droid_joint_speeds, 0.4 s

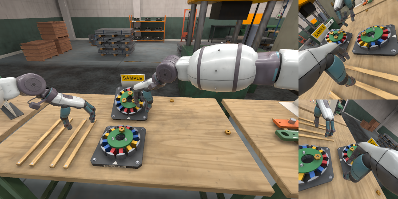R joints 131 28 -105 94 89 -41 16, 796 77 129, 2 4 -100, 61 79 4, 22, tips 22 29 153, 23 87 155, 9 54 93. L joints 132 71 -111 101 110 -46 -30, 720 371 76, 0 0 -100, -64 77 0, 79, tips 22 -10 154, 34 -110 155, 9 -110 154. Torso joints 397. Base. Head 4 32. Camera 238 6 520, 85 6 -53, 7 -100 0

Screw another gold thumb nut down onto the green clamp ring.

[0.08, -0.06, -0.14, -0.34, -0.37, -0.16, 0.86, 0.82, 0.000, 0.000, 0.000, 0.000, 0.000, 0.000, 0.000, 0.000, 0.000, 0.00, 0.00, 0.00, 0.00, 0.00, 0.00, 0.00, 0.58, 0.000, -0.025, 0.000, 0.000, 0.035, 0.000, 0.000, 0.034, 0.000, -0.002, 0.000, 0.000, 0.000, 0.00, 0.00]
